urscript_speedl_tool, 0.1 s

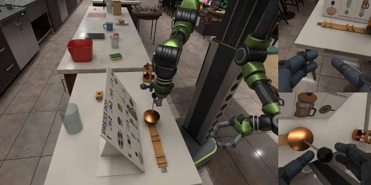R 95 449 557, -10 82 56, -15 -57 81, 37, tips 0 -27 145, 12 26 147, -12 27 146. L 361 550 399, -79 57 -21, -26 0 97, 24, tips 0 21 146, 12 -20 147, -12 -20 146. Base. Camera 642, 3 62 79, 100 -5 0

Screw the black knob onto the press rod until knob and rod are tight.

speedl(in_tool([-0.010, 0.003, -0.004, 0.00, 1.27, -1.82]), a=5) # right
rq_move(181) # right
set_thumb([0.000, 0.000, 0.000]) # right
set_index([0.000, 0.000, 0.000]) # right
set_middle([0.000, 0.000, 0.000]) # right
speedl(in_tool([0.000, 0.000, 0.000, 0.00, 0.00, 0.00]), a=5) # left
rq_move(207) # left
set_thumb([0.000, 0.000, 0.000]) # left
set_index([0.000, 0.000, 0.000]) # left
set_middle([0.000, 0.000, 0.000]) # left
set_base([0.000, 0.000, 0.00])
